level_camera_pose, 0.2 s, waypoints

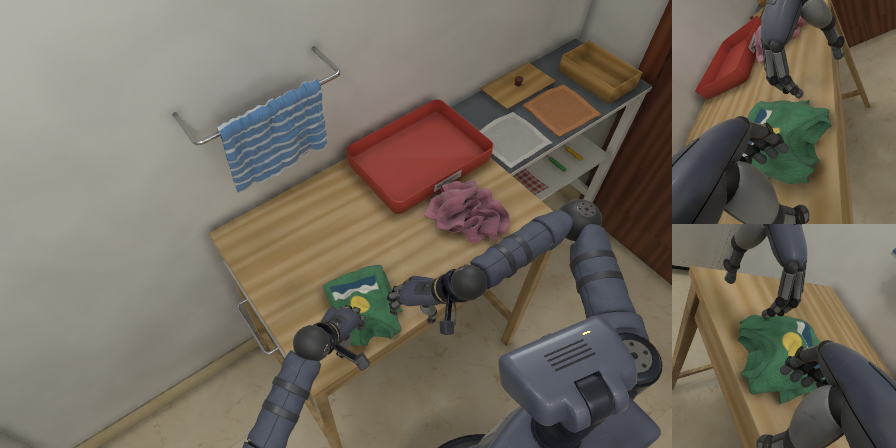R 87 1199 581, -2 100 1, -94 -2 35, 71, tips 15 4 125, 21 90 126, 4 90 125, -13 90 122, -28 91 108. L -63 1198 522, 2 100 2, -47 3 -88, 63, tips 15 -10 124, 21 -86 125, 4 -89 125, -13 -89 121, -28 -91 109. Base. Camera 2099, -7 81 58, 100 8 0
R522800395498600501406498535071t500500500i500500500m500500500r500500500l500500500 L484800381502600502453503412063t500500500i500500500m500500500r500500500l500500500 B500500500

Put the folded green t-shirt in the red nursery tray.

R522798398494600502404493528061t500505500i500498500m500499500r500498500l500498501 L482797382504600505446507416053t500497500i500502500m500504500r500502500l500502500
